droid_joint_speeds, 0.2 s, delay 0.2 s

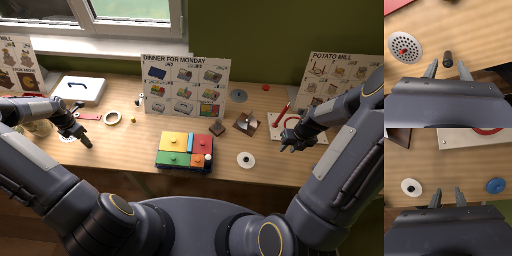R joints 3 37 -27 107 -4 31 -20, 418 -358 105, 0 0 -100, -1 -100 0, 32. L joints 52 43 14 84 -36 45 -44, 410 534 73, 0 0 -100, -42 -91 0, 50. Torso joints 578. Base. Head 5 57. Camera 43 7 798, 54 5 -84, 9 -100 0

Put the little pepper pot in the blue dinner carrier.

[0.00, 0.00, 0.00, 0.00, 0.00, 0.00, 0.00, 0.71, -0.01, -0.01, -0.01, 0.00, 0.01, 0.01, 0.04, 0.91, 0.000, 0.000, 0.000, 0.00, 0.00, 0.00]
